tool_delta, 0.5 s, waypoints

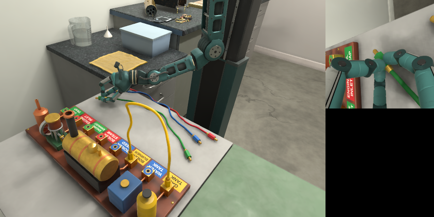R -236 542 786, -76 64 -5, 64 77 4, 3, tips 0 0 142, 13 7 150, -12 7 150. Base. Camera 581, 3 61 80, 100 -5 0

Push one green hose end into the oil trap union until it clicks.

R500496496500500505513t500503499i467484472m533483472 B500500500
